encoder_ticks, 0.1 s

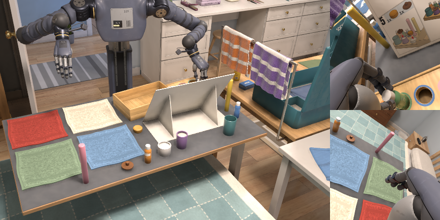R joints 59 60 -41 115 59 -88 41, 540 -300 293, 0 0 -100, 100 0 0, 96, tips 15 -12 123, 21 106 124, 4 106 125, -13 107 122, -28 104 102. L joints -28 58 9 136 19 -80 66, 374 397 95, 1 3 -100, -85 -52 -3, 13, tips 15 -32 124, 23 -59 125, 7 -60 125, -10 -42 56, -22 -42 51. Torso joints 732. Base. Camera 2054 -226 1004, -82 21 -53, 23 97 3
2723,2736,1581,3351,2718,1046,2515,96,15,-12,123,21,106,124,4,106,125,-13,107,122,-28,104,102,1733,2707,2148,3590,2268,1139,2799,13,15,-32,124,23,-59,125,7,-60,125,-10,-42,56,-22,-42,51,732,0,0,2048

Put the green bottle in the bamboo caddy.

2723,2735,1581,3351,2718,1046,2515,96,15,-12,123,21,106,124,4,106,125,-13,107,122,-28,104,102,1733,2707,2147,3590,2268,1140,2799,16,15,-29,124,24,-61,125,6,-62,125,-10,-41,56,-22,-42,51,732,0,0,2048
